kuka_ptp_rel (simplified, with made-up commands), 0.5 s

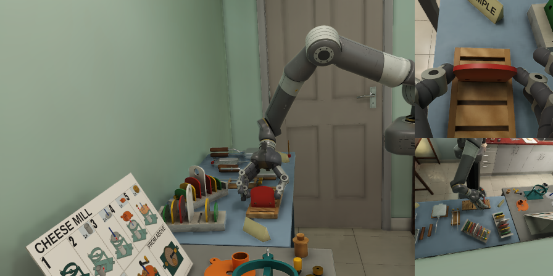R joints -43 60 -38 103 61 93 -92, 525 312 909, -20 69 -70, 95 30 2, 78, tips 0 -50 175, 30 73 178, 0 51 178, -30 73 178. Torso joints 838. Base. Camera -89 1503 1395, 56 -80 -20, -83 -56 -8

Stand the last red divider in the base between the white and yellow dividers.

PTP_REL {A1 -1.86, A2 -2.29, A3 -2.07, A4 1.50, A5 0.10, A6 0.59, A7 2.09}
GRIP(62.8)
